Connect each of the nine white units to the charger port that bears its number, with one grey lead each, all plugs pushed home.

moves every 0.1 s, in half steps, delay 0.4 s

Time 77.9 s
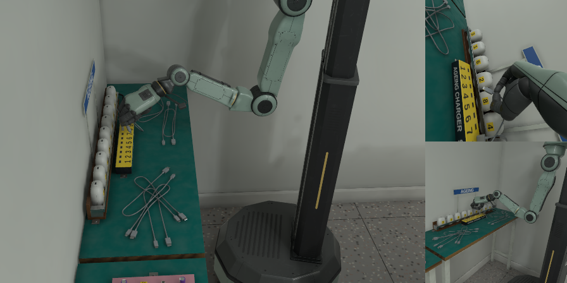C534 R428743644437577512449471419000t522547629i525564631m508554576r487551567e556734676

R466494503525480533500
R470500502522482531500
R476508501520484530500
R482512500518486526500
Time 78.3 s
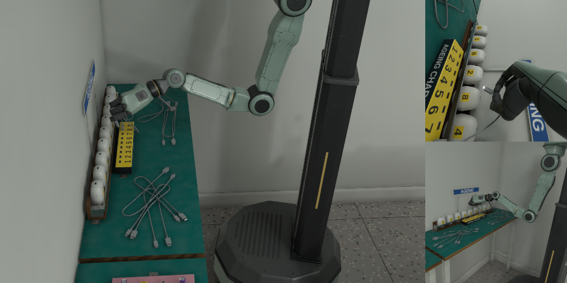C534 R416737644414549512475479405000t522547629i526564631m508554576r487551567e553734676

R488512502513490518500
R494512503507494509500
R500508500505496505500
R502504500
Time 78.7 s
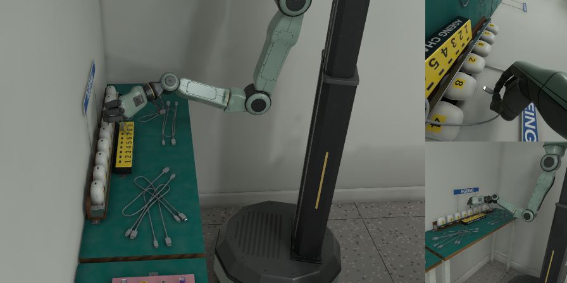C534 R411737644405529508489489401000t522547629i526564631m508554576r487551567e551733677

R500502500
hold
hold
hold
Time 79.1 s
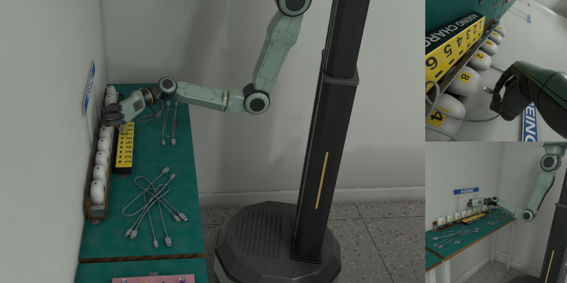C534 R409739644402522505494494400000t522547629i526564631m508554576r487551567e551733677

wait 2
R500502500503494504500
R500504500505488509500
R500504502506486511500
R500502502503488510500
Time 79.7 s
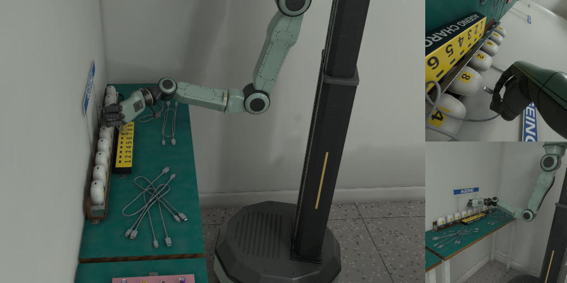C534 R409739644403522505494494400000t522547629i526564631m508554576r487551567e551733677

R498504500501492506500
R498510500
R500512500
R502512500
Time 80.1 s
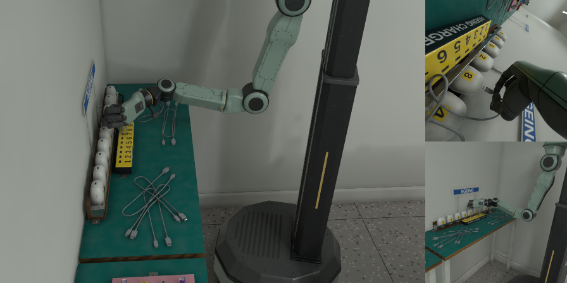C534 R409739644401515496503498400000t522547629i526564631m508554576r487551567e550733678

R502514500
R500516500
hold
R500514502
